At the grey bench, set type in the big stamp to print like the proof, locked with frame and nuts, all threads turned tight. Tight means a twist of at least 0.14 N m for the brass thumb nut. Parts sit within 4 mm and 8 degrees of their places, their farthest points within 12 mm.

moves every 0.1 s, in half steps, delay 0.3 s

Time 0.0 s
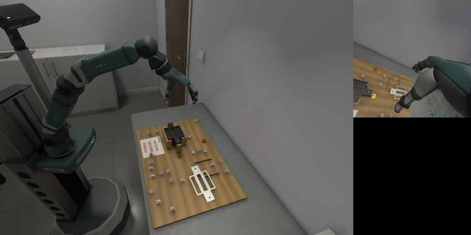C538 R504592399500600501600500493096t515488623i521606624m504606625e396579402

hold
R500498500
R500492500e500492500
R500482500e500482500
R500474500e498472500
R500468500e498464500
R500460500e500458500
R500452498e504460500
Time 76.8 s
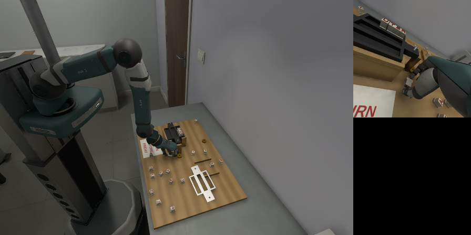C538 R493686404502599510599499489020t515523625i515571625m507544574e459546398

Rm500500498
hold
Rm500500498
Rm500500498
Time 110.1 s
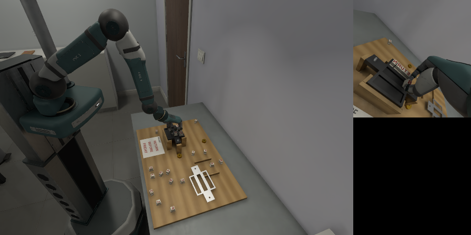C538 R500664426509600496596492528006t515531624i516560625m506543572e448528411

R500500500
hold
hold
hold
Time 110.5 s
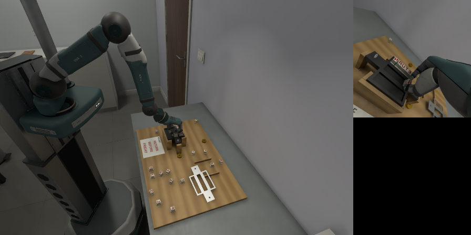C538 R500665425509600496596492528006t515531624i516560625m506543572e449529411

R500498498t499502500
Rt500501500i500499500
R500500498t500499500i500501500
R500500498500500500500t501499500i500502500
hold
R500500500
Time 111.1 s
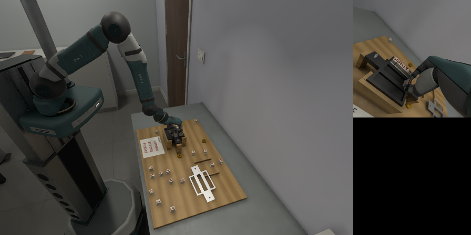C538 R500665425509600496596492528006t515531624i515561625m506543572e449529411

Ri500501500
R500498500m500500501
R500484500m500500502
R501474492498500500500t500496500i500505500
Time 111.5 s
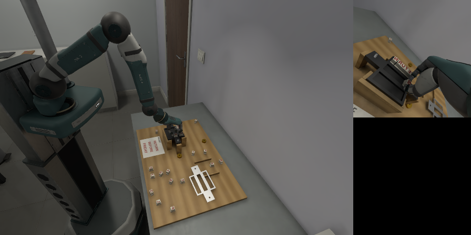C538 R500665425509600496596492528008t515530624i516562625m506543572e449529411

R505478447492502499500
R511494401486506499500m500500501
R515516378484508501500
R514536376482506502500i499501500
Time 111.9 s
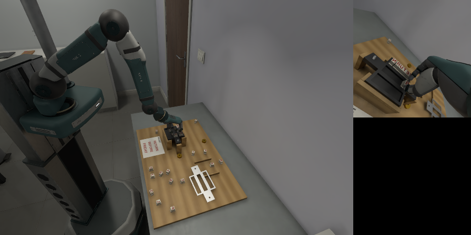C538 R501662424509599495596493528011t515529624i516564625m507543573e447526409

R515544378482506500500
R514546376482506500500
R513546380482504500500
R511544386484504501500
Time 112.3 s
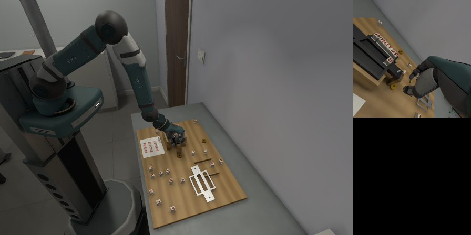C538 R503666399508598482597496524014t515526624i515567625m507543574e451531395

R509536403486504501500
R507530423488502499500
R507522451
R510514475498502500500
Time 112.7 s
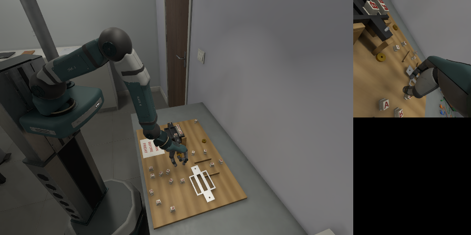C538 R506676375507595471598499521014t515526624i515567625m507543574e455540383

R507508491
R502502498500500500500
hold
hold
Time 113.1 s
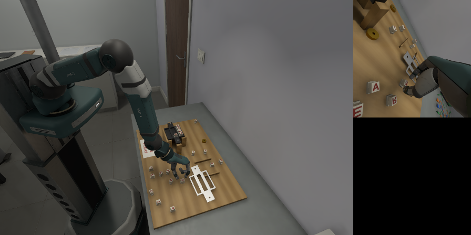C538 R508680366506594467598500520014t515526624i515567625m507543574e456544379

R502508500494492499500
R504516500486486497500
R502520500484482496500
R502518500483484494500t500505500i500495500
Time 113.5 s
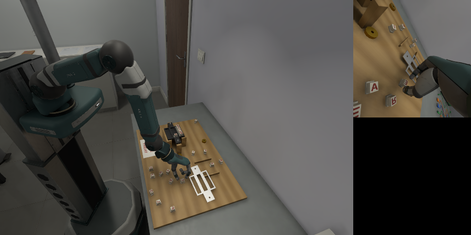C538 R508680366507593465598500522014t515526624i515567625m507543574e456544379

R500512500489490495500i501490500
R500504500496496498500t500505500
Rt500505500i501495500
R500500500t500501500i500499500
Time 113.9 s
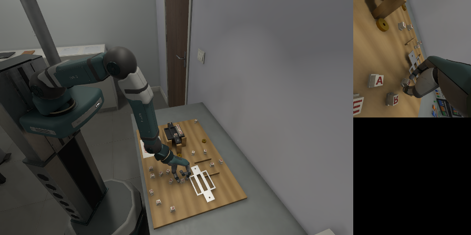C538 R509684365515589457595500532009t515529624i515563625m507543574e458549379

Rt500502499i500499499m500500499
R500500498504504502500i500498499m500500498
R502500498518520502500
R504500496534538503500m500500498
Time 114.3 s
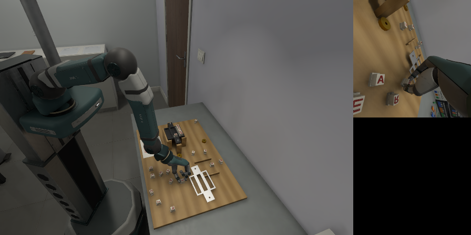C538 R509684365515589457595500532006t515531625i516560626m507543574e458549379

R504500496542548500500
R502500496544552496500t500501500i500499500
R500500496541554492500m500500501
R499500494537548490500t500499500i500501500m500500501
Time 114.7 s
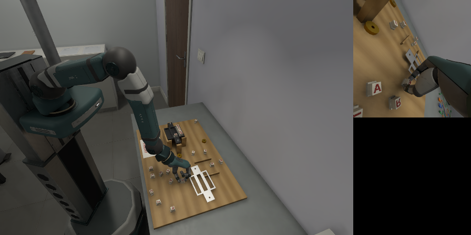C538 R509684365506596474600497509006t515531624i516560625m507544572e457548378

R500498498t500497500i500503500
R500498500502502500500t500502500i500498500m500500502
R500498500494494501500t500503500m499500500
R500498500i500496499m500500499
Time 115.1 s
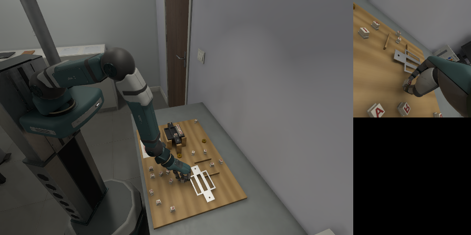C538 R509684365506600496597493477008t515529624i516561625m507544573e457548376

Rt500503499
R499494506500498500500t500503499
R494470541500492500500m500500499
R487444578500484500500
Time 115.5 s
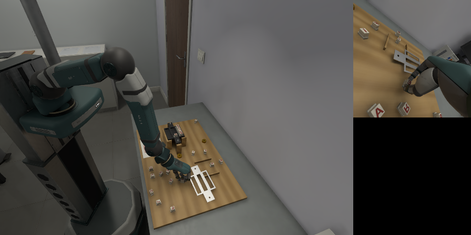C538 R509684365506600494598493480006t515530625i516559625m506544572e456548376

R483436600500480500500
R482440608500478500500
R484442610502478500500
R484442610502478502500
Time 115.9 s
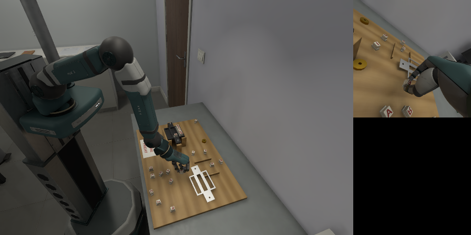C538 R507674379507600495599493489006t515531624i516560625m507544572e454538384

R482442612502476502500
R481446614500474500500
R483462616500474500500
R483480614502476502500
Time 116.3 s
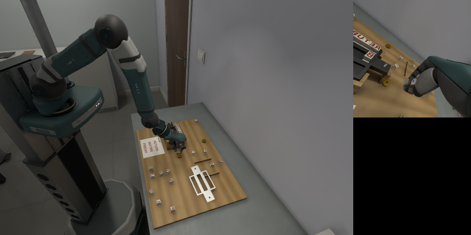C538 R503662401507600496600493506006t515531624i516560625m507544572e448526397

R484496604502478502500
R486506586502482500500
R491518551502488500500
R496526520
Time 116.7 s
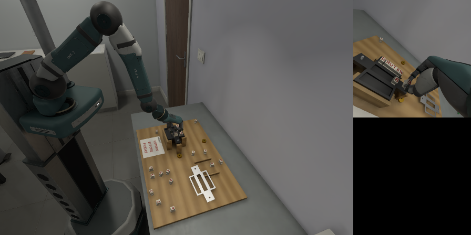C538 R500657424507600498597493523006t515531624i516560625m507544572e444522409

R501524506
R500516502
R498508500
hold
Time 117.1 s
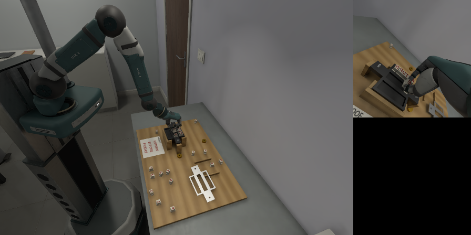C538 R499661430508600499596493528006t515531624i516560625m507544572e446526413

R500500500
R500500500500500500500
hold
R503504494500502502500
R507510487500504504500
R505514489
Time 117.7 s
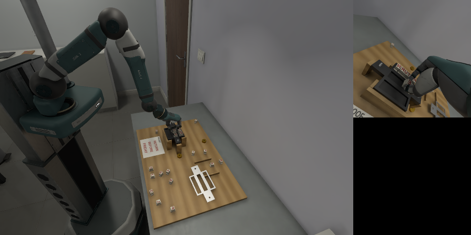C538 R499662430508600499596493528006t515531624i516560625m507544572e446527414

R501514494
R500510498
hold
hold
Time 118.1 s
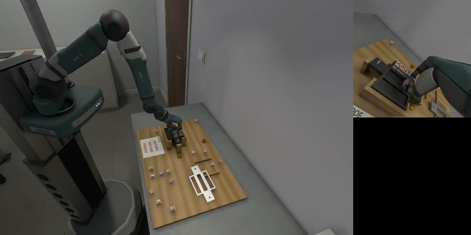C538 R500665429506600499596495526006t515531624i516560625m507544572e448529413

hold
R500498498
R500498496500500500500i500498500
Rt500501500i500499500
Rt500499500i500501500
Rt500498500i500501500
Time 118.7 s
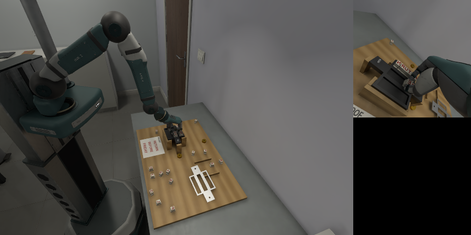C538 R500665429506600499596495526006t515531624i516560625m507544572e448529413

hold
hold
Ri500502500
R500498498t500501500
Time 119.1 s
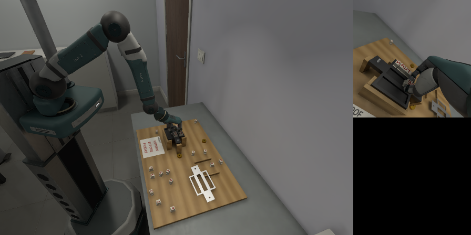C538 R500665428506600498596495526008t515529624i516561626m507544572e448529413

R500486498m500500502
R508474495500502500500t500497500i499505500
R548474479504512502500
R595484461507522505500m500500501
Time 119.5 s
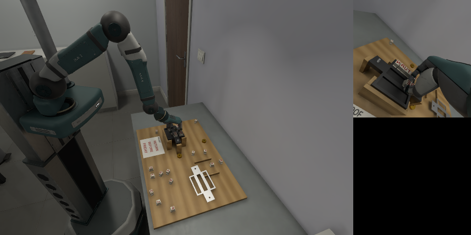C538 R500665428506600498596495526009t515529624i516562626m507544572e447528412

R614518451509526507500i500502500
R614548451509524505500
R606564454506522503500
R598564455506520503500
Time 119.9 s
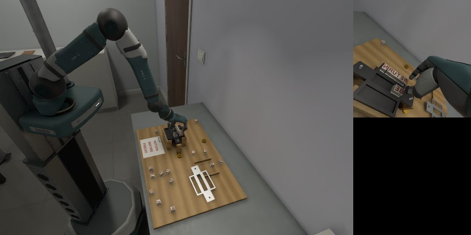C538 R513661423503600501599497516014t515526624i515566626m507544574e450530408

R583556460506516501500
R565546468504514500500
R540532478
R519522488502504498500
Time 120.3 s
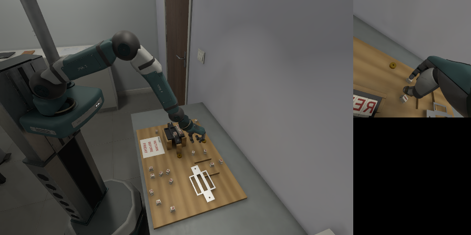C538 R534674414500600506600500500014t515526624i515567626m507544574e459549403

R508510495
R502504498
hold
hold
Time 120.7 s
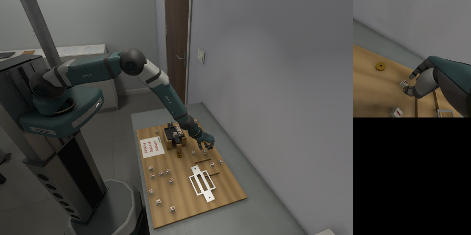C538 R542680410500600508600500495014t515526624i515567626m507544574e461556401

R502508500
R504514502
R504518504
R502516504t500506500i500495500
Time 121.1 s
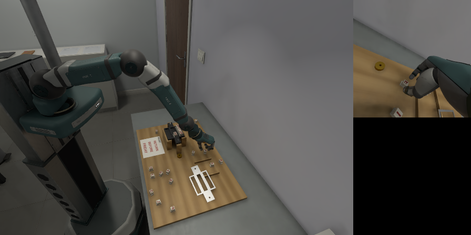C538 R542680410501600508600500495014t515526624i515567626m507544574e461556401

R502510502t500510500
R500504500t500505500i500494500
Rt501504500i501494500
Rt501500500i500498500
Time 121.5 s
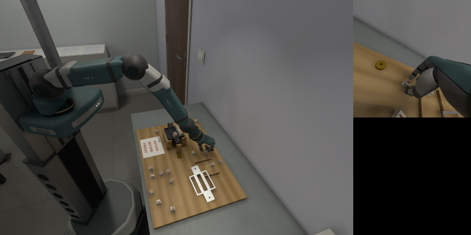C538 R543684411501600508600500495008t515531624i515564626m507544574e462560401

Rt500502499i500498499m500500499
R494496497t500503499i500498499m500500498
R466474477500504500500
R434452456500508500500
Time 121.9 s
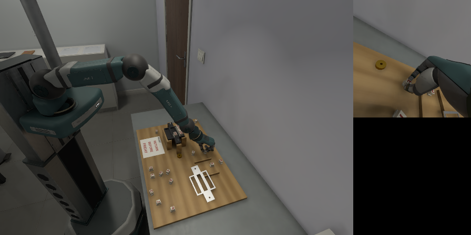C538 R543684411501600508600500495004t515533624i515560626m507544574e462560401

R410458442500510500500
R404482437500510502500m500500499
R403508435498512502500
R406522439498512502500
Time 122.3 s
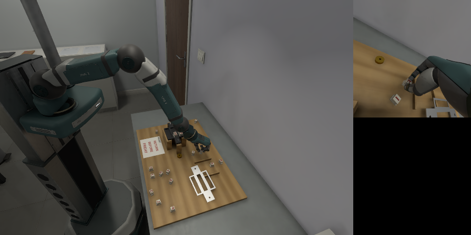C538 R531677403502600508600499490003t515534624i516560625m507544572e459547398

R419524447500512502500
R438520458500510500500
R455522468498506500500
R468522477502508500500
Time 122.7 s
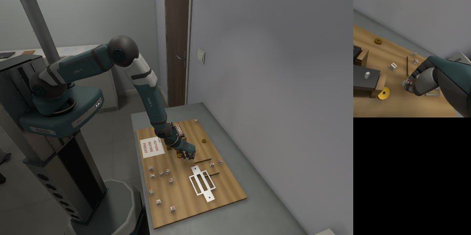C538 R512680391502600508598500482004t515534624i516560625m507544572e457543390

R483516486518528496500
R491510491535550489500
R493506495542558480500
R493506495544558474500
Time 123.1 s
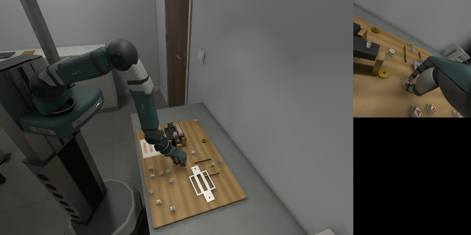C538 R504684386504599512596500471004t515534624i516560625m507544571e458545387

R494508497545554466500
R494508499543546462500t500502500
R494506499528528475500t500501500i500499500
Rt500499500i500501500
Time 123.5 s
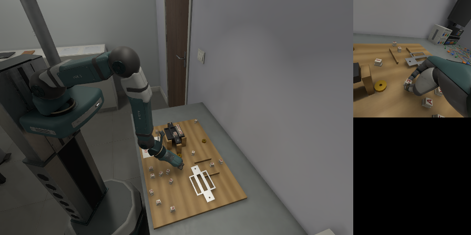C538 R504685386532588536575499434003t515534624i516560625m507544571e460552384

R500500500502502498500t500497500i500503500
R500500500t500495500i500506500
Rt500494500i499507500m500500501
Rm500500502
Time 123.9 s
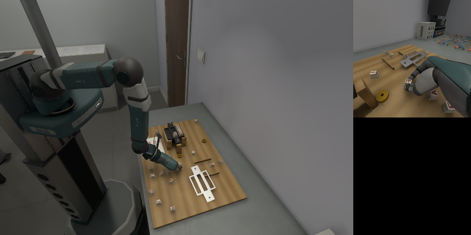C538 R504685386546578541566500425005t515532624i516561625m507544571e461558384

hold
hold
Rm499500501
hold
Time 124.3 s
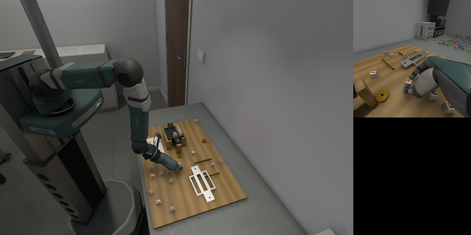C538 R504685386546578541566500425014t515527624i515568625m506544574e461558384

hold
R506496503476476520500
R511490505453450539500
R513486507446436541500
R509488507445430533500
R507492507446426523500
R505494510445424515500
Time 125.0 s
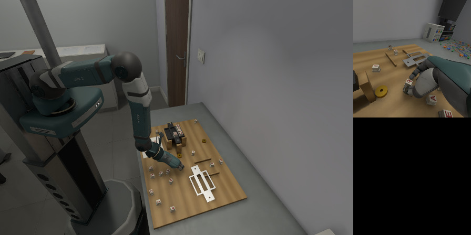C538 R505684387523592531582499443014t515527624i515568625m506544574e459548386

R503496512446424505500
R499500512445424497500
R495504513443426489500
R493508511440428484500
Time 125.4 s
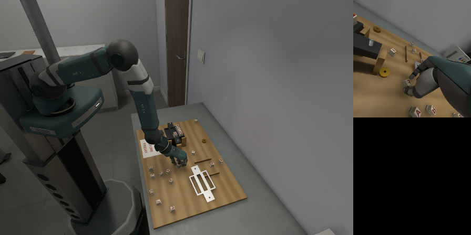C538 R505683387500600497600499494014t515527624i515568625m506544574e458544389

R491510509439434472500
R489510507442444465500t500506500i500494500
R492504505464466475500t501502500i501498500
R496502502485488491500t501502500i501497500m500499499
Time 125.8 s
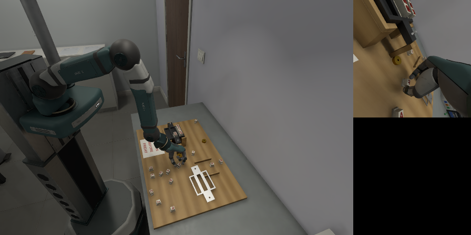C538 R505684388521589460589499547014t515527624i515568625m506544574e459549393

R500500500t500504500i500494500m500499500
R500500500500500500500i500495500
Ri500494500m500500501
Rt500501499i500497499
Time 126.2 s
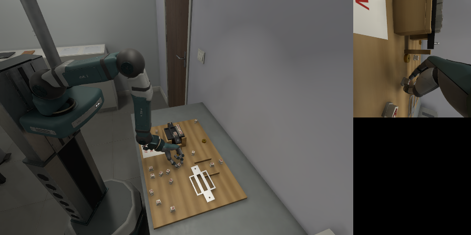C538 R504684388543575449577500564010t515529624i516564626m506544574e461554394

Rm500500499
R502500498504504502500m500500498
R504498498521518512500
R506498497540536524500m500500498
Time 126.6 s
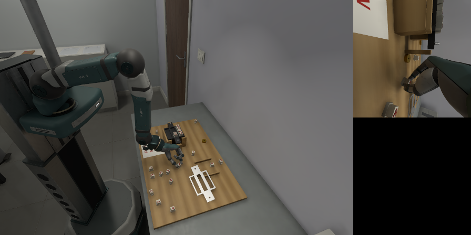C538 R505684388543575449577500564006t515531624i515560626m506543574e461554394

R506498497551550525500
R506498497552554519500
R504498496551558513500
R502498496549560507500i500499500
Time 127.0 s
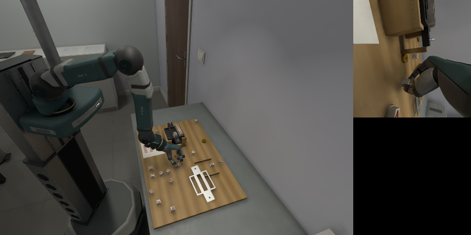C538 R505684388525588459587498549006t515531624i516560625m506544572e459548393

R501500494548560499500t500501500
R501500494544556496500t500499500i500501500
R500498498t500497500i500503500
R500496500504504498500t500501500i500498499m500500502
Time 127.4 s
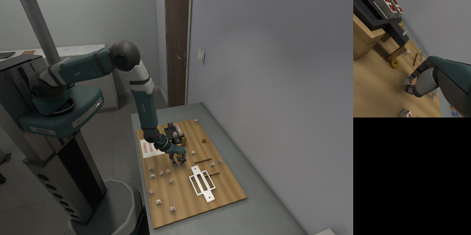C538 R505684389506599488600495507006t515531624i516560626m506544572e458546390

R500496500496494498500i500497500m500500501
R498492504i500496500
R494458527500494500500m500500499
R493422551500488500500t500503500
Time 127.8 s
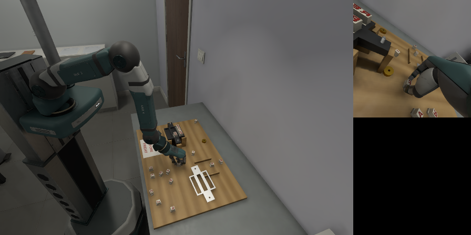C538 R505684389507600501599493488008t515529624i516560625m506543573e458546389

R490404567500484500500m500500499
R487408576500484502500m500500499
R486422586500480502500
R485438598500478500500
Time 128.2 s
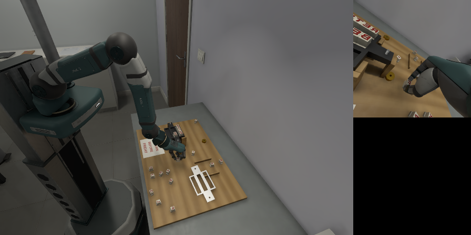C538 R504673396508600501600493495007t515530625i516559626m506543572e453534395

R484462608502476500500
R484484610502476502500
R487500598502480502500
R488508582502484500500
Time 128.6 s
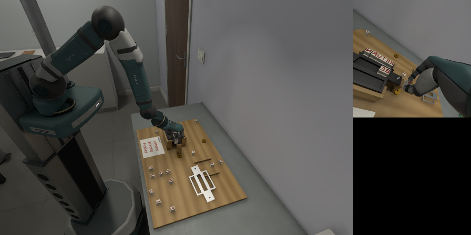C538 R501657414507600502599493510006t515530625i516559626m506544571e444522405

R491518549502490500500
R496526520
R500526504
R500518500
